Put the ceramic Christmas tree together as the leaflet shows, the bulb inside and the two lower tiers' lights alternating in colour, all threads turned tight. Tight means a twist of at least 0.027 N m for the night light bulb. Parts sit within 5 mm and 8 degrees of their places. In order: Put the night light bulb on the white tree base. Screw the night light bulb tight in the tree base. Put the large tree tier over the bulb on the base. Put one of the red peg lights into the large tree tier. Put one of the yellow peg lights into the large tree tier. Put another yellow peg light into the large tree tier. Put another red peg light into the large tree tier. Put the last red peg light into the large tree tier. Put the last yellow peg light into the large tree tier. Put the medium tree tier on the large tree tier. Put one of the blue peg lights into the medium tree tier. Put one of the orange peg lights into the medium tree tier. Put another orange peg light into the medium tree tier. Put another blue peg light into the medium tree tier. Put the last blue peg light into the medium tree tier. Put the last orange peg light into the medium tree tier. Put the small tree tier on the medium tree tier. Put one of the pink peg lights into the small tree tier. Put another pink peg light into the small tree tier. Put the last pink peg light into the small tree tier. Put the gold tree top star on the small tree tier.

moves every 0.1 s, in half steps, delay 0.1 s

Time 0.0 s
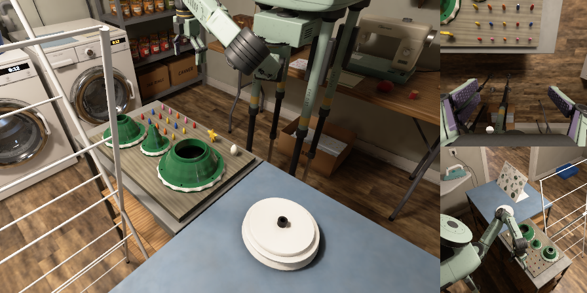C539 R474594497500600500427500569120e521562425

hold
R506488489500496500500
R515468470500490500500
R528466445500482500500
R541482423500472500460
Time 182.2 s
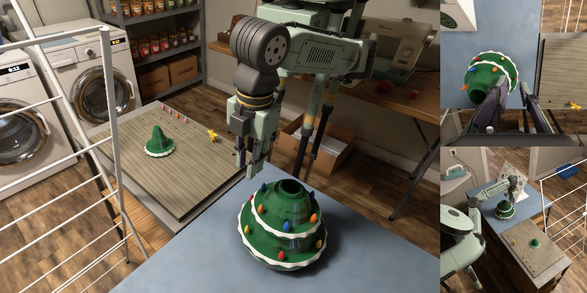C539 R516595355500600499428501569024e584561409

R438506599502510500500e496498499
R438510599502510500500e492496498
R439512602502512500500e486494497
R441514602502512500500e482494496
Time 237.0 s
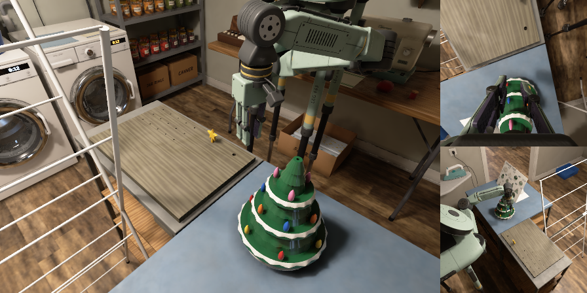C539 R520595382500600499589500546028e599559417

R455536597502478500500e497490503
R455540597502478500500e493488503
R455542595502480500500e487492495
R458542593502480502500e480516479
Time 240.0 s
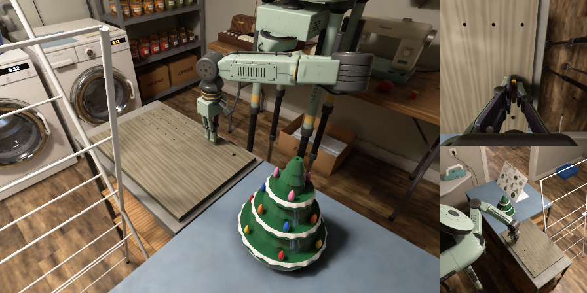C539 R497636433500600500569500573007e583567406

R514430472e527478518
R525424448e542480525
R536420428e553488528
R540426421e546492526
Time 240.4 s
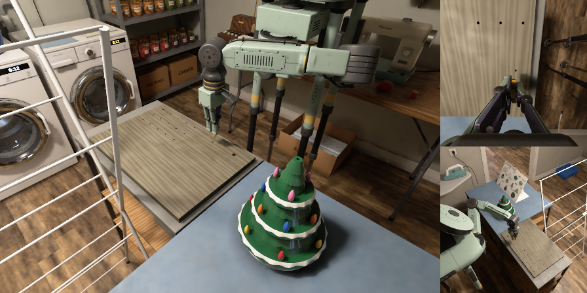C539 R500624428500600500569500573007e589564409

R543428415e540494523
R546432412e532494521
R546434410e525494518
R546436410e517494514
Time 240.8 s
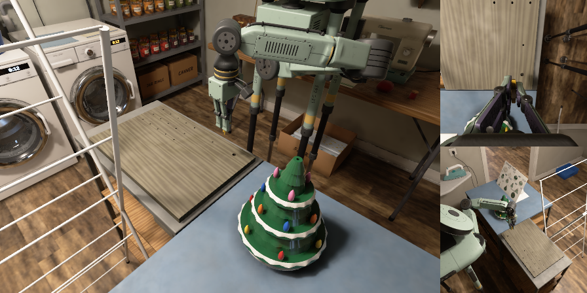C539 R508608411500600501569500573007e598563414

R544438411e510492510
R544440409e504486509
R546442408
R547442406
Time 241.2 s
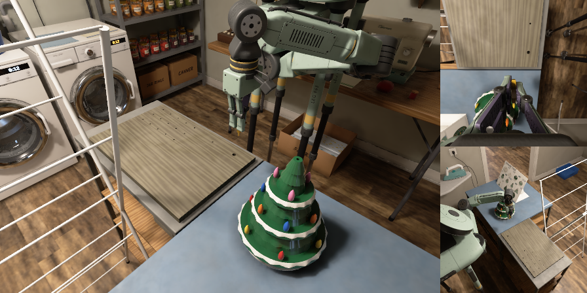C539 R517595392500600501569499573007e600561416

R546444408e486484499
R547444406e478478497
R547446406e473478494
R547448404e465478491
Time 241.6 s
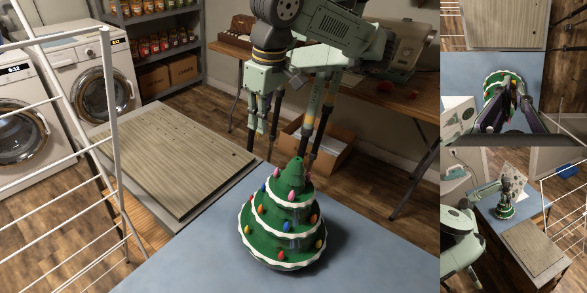C539 R527583373500600501569499573007e598558416

R547452404e459472493
R547458404e450464495
R540472421e454472494
R529486439e464484494
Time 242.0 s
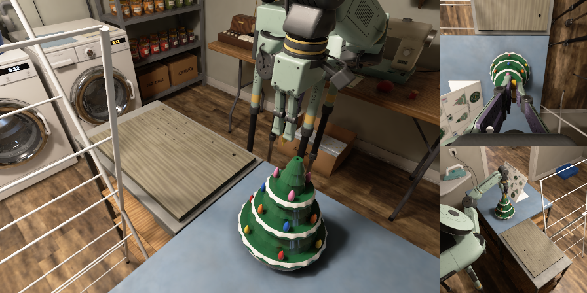C539 R536573354499600502569499573007e589553414

R518498465
hold
hold
R498500500498498500500
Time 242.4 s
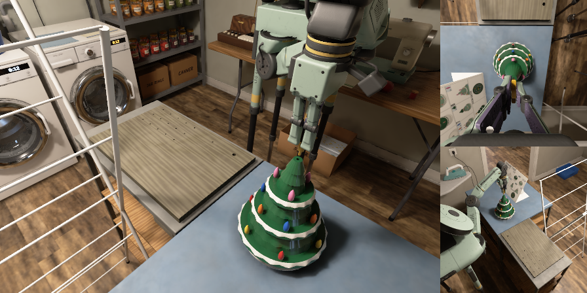C539 R541571345500600501569500573007e584551413

hold
hold
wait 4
R500514500
R502524500
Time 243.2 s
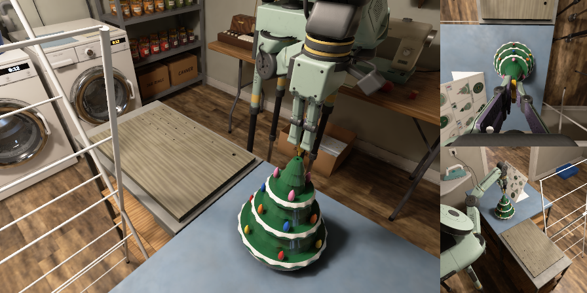C539 R540571345500600500568500573007e584551413

R502522500
hold
hold
hold
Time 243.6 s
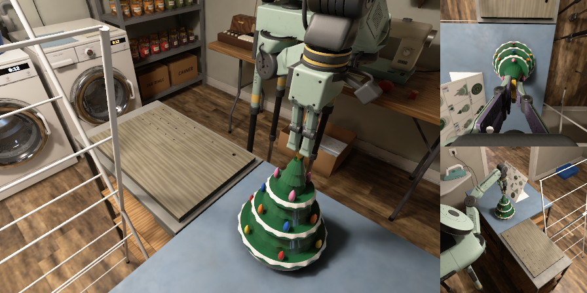C539 R541575345500600500568500573007e586553413

hold
R500508500
R500516500
R500514500
R500506500
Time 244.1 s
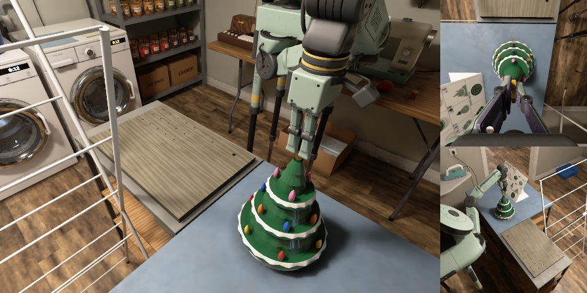C539 R541577345500600500568500573007e587554413

hold
hold
R500500500502500500512
hold
hold
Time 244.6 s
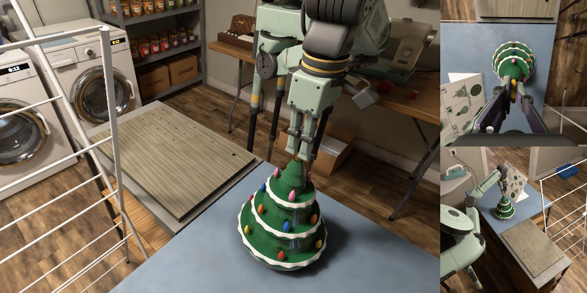C539 R541577345500600500568500573012e587554413

hold
hold
hold
R480498518498500500540
R457496538498500500540e505490507
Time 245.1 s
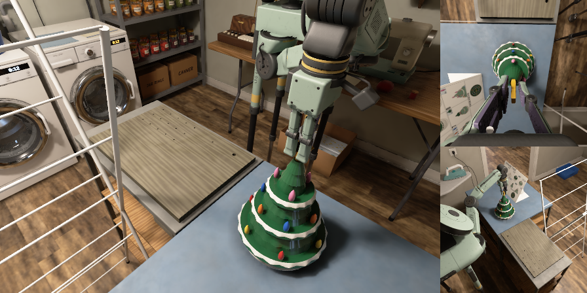C539 R540577346500600501568500573019e587554413

R442494553500500500540e502486509
R436492558502500500540e497486505
R434492560502500500539e493488503
R432492561e489488502
